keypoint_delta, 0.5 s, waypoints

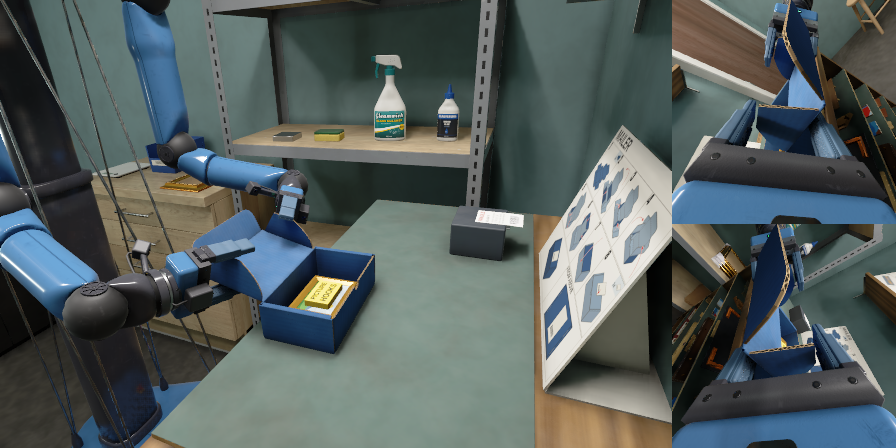R -179 330 611, 69 13 71, 30 -94 -12, 76. L -124 330 742, -1 13 -99, -30 95 12, 76. Base. Camera 1320, -2 39 92, 100 5 0

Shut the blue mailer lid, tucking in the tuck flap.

R504488499501498499500498499 L504487499500504501501495500 B501500500
